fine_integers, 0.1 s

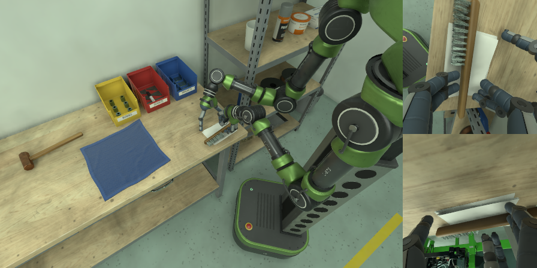R 467 -136 928, -31 39 -86, -79 -61 1, 124, tips 0 -72 146, 12 67 148, -12 71 147. L 408 -113 953, 27 -19 -95, 77 -55 33, 34, tips 0 26 145, 12 -25 147, -12 -24 146. Camera 373 596 1781, 13 -60 -79, -98 -21 0
46689,-13612,92760,-25465,12476,6915,12407,0,-7229,14557,1151,6658,14799,-1152,7118,14696,40796,-11302,95285,25254,13010,2226,3379,0,2618,14547,1152,-2516,14679,-1152,-2427,14630

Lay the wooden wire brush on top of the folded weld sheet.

48341,-15172,96890,-25437,12422,6876,12500,0,-7220,14563,1151,6958,14699,-1151,7109,14704,41889,-8147,99425,24431,14683,2495,3951,0,2869,14546,1151,-2841,14676,-1151,-2769,14654
